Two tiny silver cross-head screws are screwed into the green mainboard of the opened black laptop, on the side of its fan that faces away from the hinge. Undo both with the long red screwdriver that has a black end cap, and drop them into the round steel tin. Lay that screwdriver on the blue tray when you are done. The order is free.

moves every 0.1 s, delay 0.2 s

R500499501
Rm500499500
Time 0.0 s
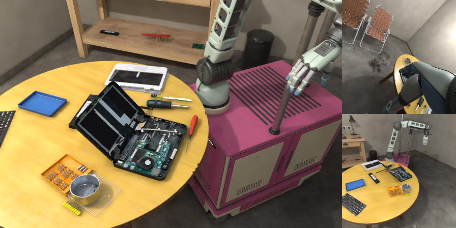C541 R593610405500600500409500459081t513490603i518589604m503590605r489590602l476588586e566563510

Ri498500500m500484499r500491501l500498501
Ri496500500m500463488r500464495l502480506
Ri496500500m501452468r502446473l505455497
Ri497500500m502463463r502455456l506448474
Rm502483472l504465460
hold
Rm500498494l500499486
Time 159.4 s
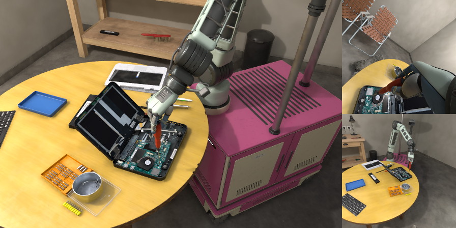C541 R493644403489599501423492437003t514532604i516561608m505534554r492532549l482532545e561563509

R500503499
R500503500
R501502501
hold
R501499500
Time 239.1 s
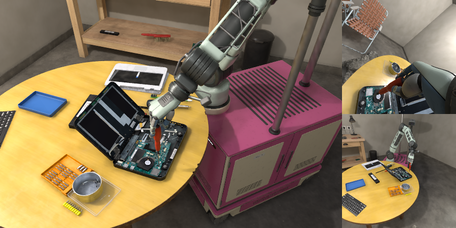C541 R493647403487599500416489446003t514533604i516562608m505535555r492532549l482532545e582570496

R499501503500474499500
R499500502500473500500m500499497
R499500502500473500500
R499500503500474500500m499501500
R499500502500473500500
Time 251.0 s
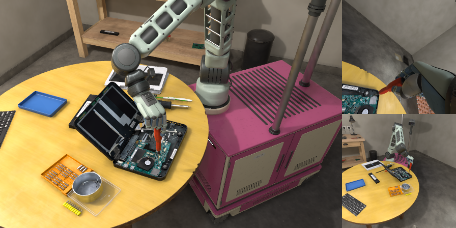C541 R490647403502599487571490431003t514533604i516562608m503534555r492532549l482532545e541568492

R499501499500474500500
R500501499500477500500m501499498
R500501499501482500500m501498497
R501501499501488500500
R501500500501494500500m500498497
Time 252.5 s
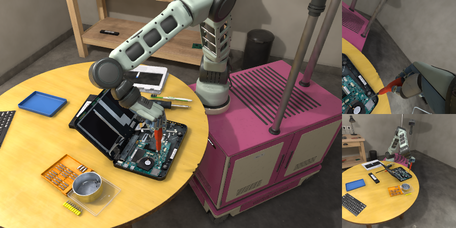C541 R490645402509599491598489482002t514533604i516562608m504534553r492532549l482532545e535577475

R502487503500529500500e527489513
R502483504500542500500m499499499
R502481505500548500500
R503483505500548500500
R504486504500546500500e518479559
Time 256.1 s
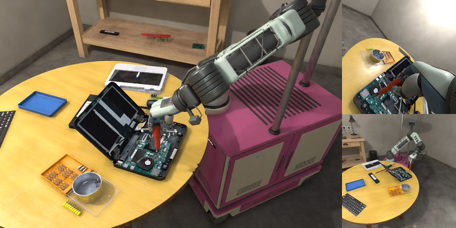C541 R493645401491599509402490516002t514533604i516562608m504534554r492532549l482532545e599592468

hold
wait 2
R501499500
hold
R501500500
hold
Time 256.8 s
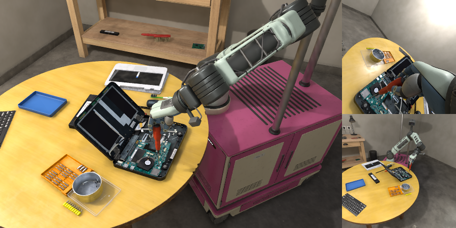C541 R493646401491599509402490516002t514533604i516562608m504534554r492532549l482532545e599592468

R500500501
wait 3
R501499501
hold
hold
R500499501
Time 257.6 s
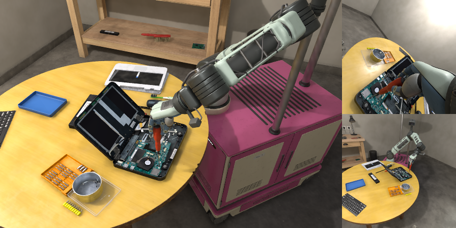C541 R493646401491599509402490516002t514533604i516562608m504534554r492532549l482532545e599592467

hold
hold
hold
R501498501
hold
R500497501
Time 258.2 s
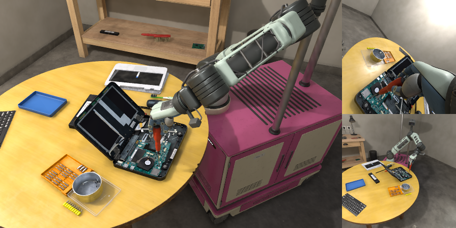C541 R493646401491599509402490516002t514533604i516562608m504534554r492532549l482532545e599592467

hold
hold
R500499501
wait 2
R500500501
R500501501
hold
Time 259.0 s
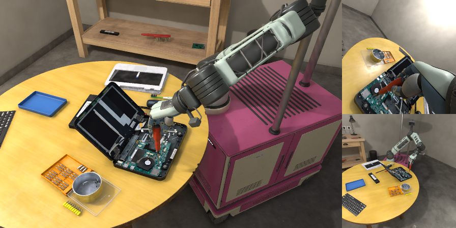C541 R493646401491599509402490516002t514533604i516562608m504534554r492532549l482532545e599592467

R501500501
hold
hold
Rm501501500
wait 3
R500500501
R500500501499498500500m499499500
R500500502499495500500
R501500502500490500500
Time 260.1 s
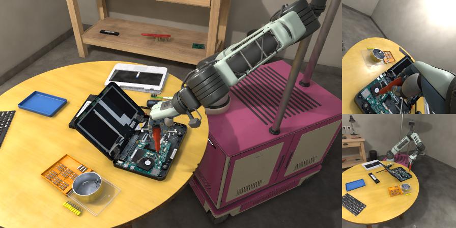C541 R493646401491599509402490516003t514533604i516562608m505534554r492532549l482532545e599592467

R501500502500483500500
R500500503500477500500
R500500503500481500500m501500499e487477527
R501500502500489500500m501501499e486482521
R501500502500484500500
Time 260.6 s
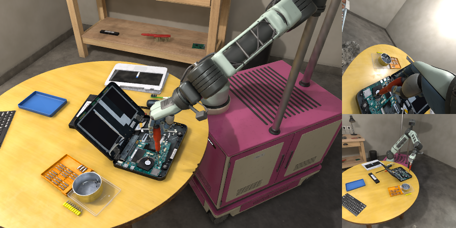C541 R493646402489599506401490488002t514533604i516562608m504534554r492532549l482532545e597585476

R500500503500475500500
R500500504499470500500m499500501
R500500504499469500500
R500500504500469500500
R499500504500469499500
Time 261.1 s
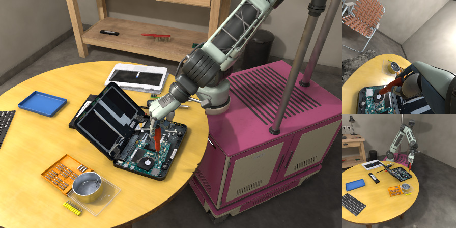C541 R493647402487599501414489450003t514533604i516562608m505534553r492532549l482532545e585572493

R499501503500469499500m500499500
R503501501500469500500
R511500498499469499500m501498500
R502500501498473496500
R491500505499472498500
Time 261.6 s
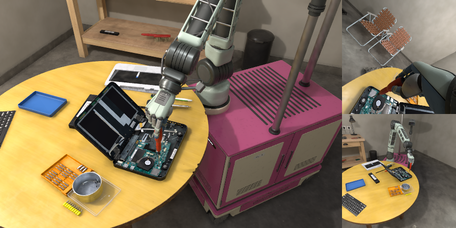C541 R494647403489599495455490411002t514533604i516562608m504534554r492532549l482532545e556562513

R490500505500466502500m500501500
R495501502500465502500
R497501500500467501500m499502500
R498501499500469500500m498503500
R498501499500469499500
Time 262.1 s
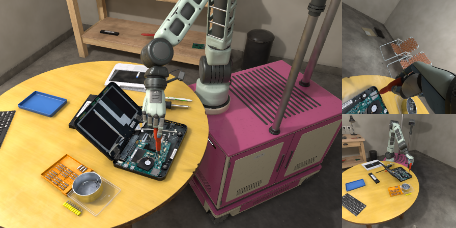C541 R492647404493599489509490401002t514533604i516562608m505533553r492532549l482532545e548562512

R498501499500469499500m499501501e486509471
R498501499500469499500m500499502
R498501499500469500500m502498501
R499501498500469500500m502498500
R499501498501469499500m502497499
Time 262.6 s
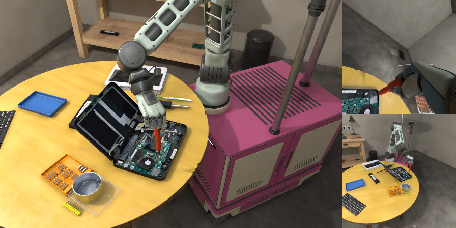C541 R491647403500599487561490422003t514533604i516562608m503535554r492532549l482532545e542566498

R499501499501472499500m502497498
R499501499500476500500m501498497
R500502499500483500500m499500497
R500501499501489499500m498502499
hold
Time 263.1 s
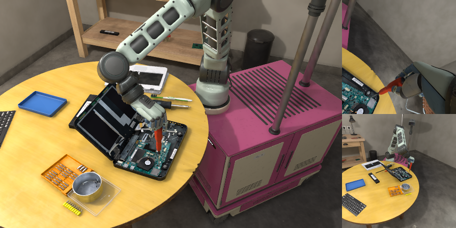C541 R490647402506599488592490461001t514533604i516562608m506532552r492532549l482532545e536573484

Rm499502503
R500501501500500500500
Rm500501504
Rm500501504
R501499500m500500503
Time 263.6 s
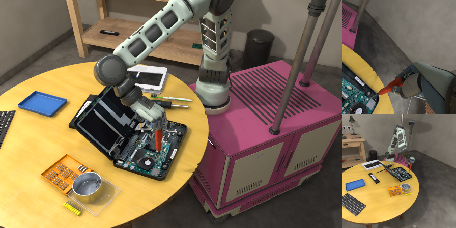C541 R490647402507599489594489467003t514533604i516562608m504534554r492532549l482532545e535574481

R501496500m501499501e504502495
R500493500e506502494
R500491500m500499496e506501496
R501490502500506500500m500500497e509498501
R501490502500514500500e515495505
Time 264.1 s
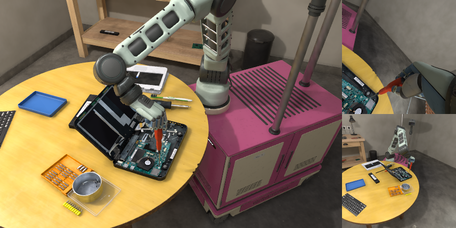C541 R490645402507599489594489467002t514533604i516562608m505534556r492532549l482532545e536575479

R502487503500527500500e525490514
R502484503500538500500
R503482504500544500500
R503483504500548500500
R504486503500546500500
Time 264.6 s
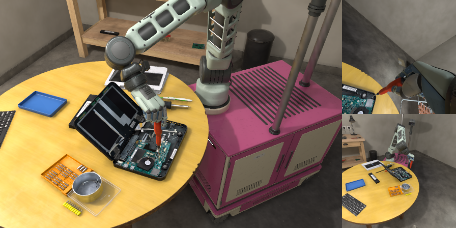C541 R490639403502599488570489429002t514533604i516562608m505534553r492532549l482532545e546570486

R504489502500542500500e506486554
R503492502500537500500e498490546
R503493501500531501500
R503495500500526501500
R503497499500523501500
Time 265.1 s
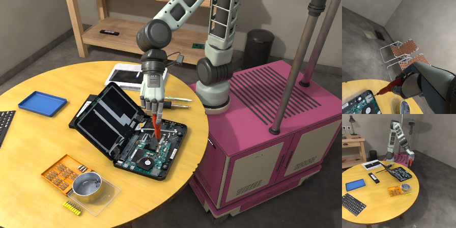C541 R491633404494599490499490401002t514533604i516562608m505534553r492532549l482532545e552562513

R503498499500523500500
R503499499500524500500e501499505
R502500499500525500500e510500497
R501501499500526500500e528502484
R503501499500527500500e543506474
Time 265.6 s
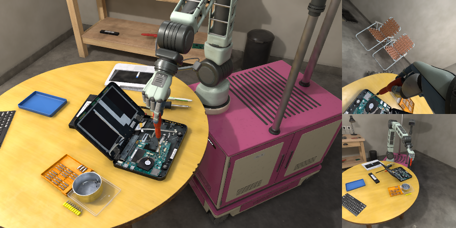C541 R492633404490599494457490410002t514533604i516562608m505534553r492532549l482532545e551561521

R503503499500533501500e554511463
R502506498500539501500e563521449
R502510497500544500500e569533434
R502513497500546500500e562543427
R501514497500544500500e545546430
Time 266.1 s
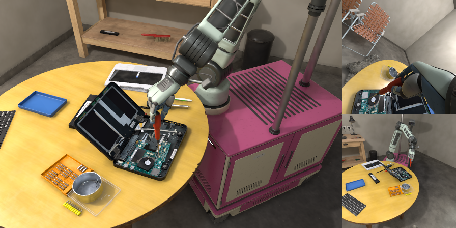C541 R493635403488599501413489452002t514533604i516562608m505534553r492532549l482532545e575566505

R501514497500541500500e528545437
R500512498500534500500e514538450
R500510499500525500500e506528463
R500505500500515500500e501517478
R501502500500509500500e499509488
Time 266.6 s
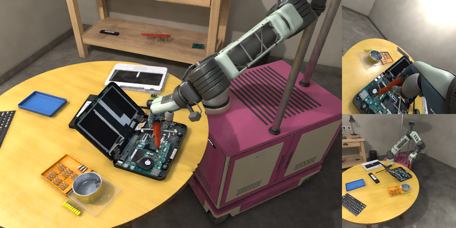C541 R493642402491599508403489523002t514533604i516562608m505534553r492532549l482532545e596588471

hold
R500499501
R500499501500500500500
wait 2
R500499502500497500500
R500500502500494500500
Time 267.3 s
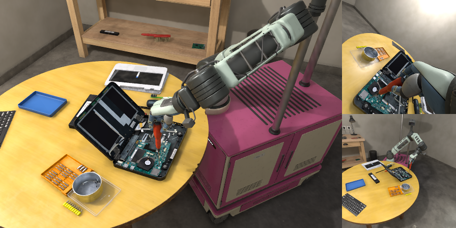C541 R493644401492599509407489534002t514533604i516562608m505534553r492532549l482532545e597593465

R500501502500493500500
R500502502500494500500
R500502502500496500500
R500501501
hold
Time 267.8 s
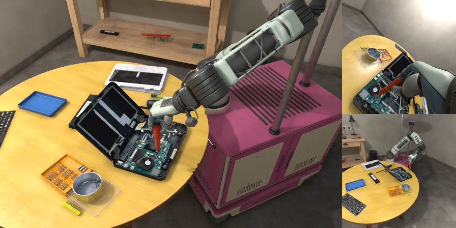C541 R493645402492599509404489526002t514533604i516562608m505534553r492532549l482532545e597591467

hold
R501499501
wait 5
R501500500
hold
R500500501
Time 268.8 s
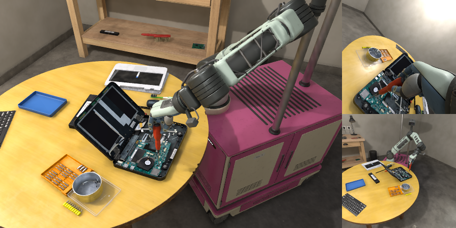C541 R493645402491599509404489524002t514533604i516562608m505534553r492532549l482532545e597591468

hold
hold
R501499501
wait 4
R500498501
R500497501
hold
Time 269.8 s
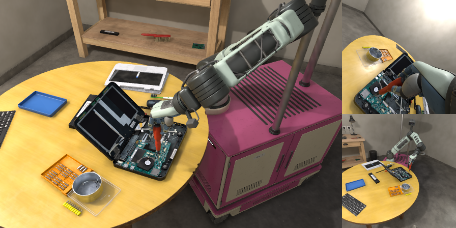C541 R493646402491599509404489524002t514533604i516562608m505534553r492532549l482532545e597591467

hold
hold
R501499500
hold
R501500501
hold
